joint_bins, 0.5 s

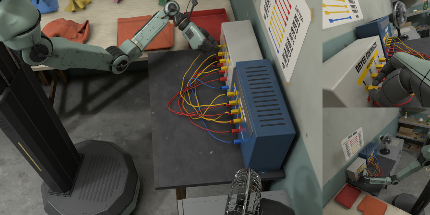R joints -51 40 69 -59 -92 133, 690 408 119, 76 18 -63, 23 -97 0, 0, tips 21 43 148, 22 70 149, 8 54 75, -14 52 67. Torso joints 592. Base. Camera 714 -761 1222, -16 58 -80, 98 17 -7

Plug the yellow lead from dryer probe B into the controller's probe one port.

129 131 122 128 130 130 0 128 128 128 128 128 128 128 128 128 128 128 128 128 128 128 128
